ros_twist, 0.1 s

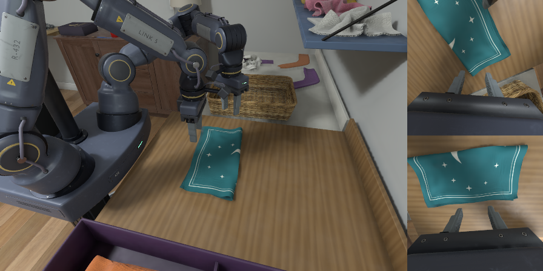R 385 73 109, 0 0 -100, 5 -100 0, 55. L 466 210 121, 4 -2 -100, -83 56 -5, 44. Base. Camera 566 -424 515, -24 74 -62, 96 27 -4

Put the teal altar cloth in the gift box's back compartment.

right_twist: {linear: {x: -0.001, y: 0.004, z: -0.011}, angular: {x: 0.03, y: 0.02, z: 0.00}}
right_gripper: {position: 0.056}
left_twist: {linear: {x: 0.074, y: -0.038, z: -0.027}, angular: {x: 0.08, y: 0.05, z: -0.66}}
left_gripper: {position: 0.044}
cmd_vel: {linear: {x: 0.000, y: 0.000}, angular: {z: 0.00}}
